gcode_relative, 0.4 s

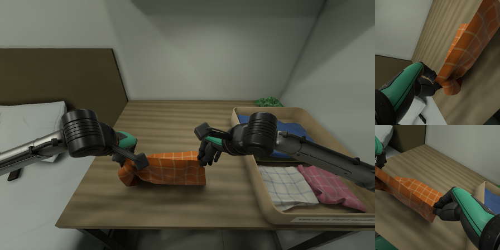R 420 -45 909, -14 29 -95, 98 16 -10, 0, tips 15 45 124, 22 52 126, 5 46 124, -13 47 122, -28 49 109. L 416 195 912, -5 34 -94, -95 28 15, 0, tips 13 -48 122, 22 -54 126, 8 -54 128, -13 -47 122, -28 -49 110. Base. Head 0 32. Camera 154 0 1284, 76 0 -65, 0 -100 0

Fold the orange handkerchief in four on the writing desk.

T1 G91 G1 X6.3 Y7.4 Z-32.2 A-0.6 B1.6 C1.9 S0.0
T2 G91 G1 X0.7 Y2.5 Z-31.2 A0.6 B1.7 C0.4 S0.1
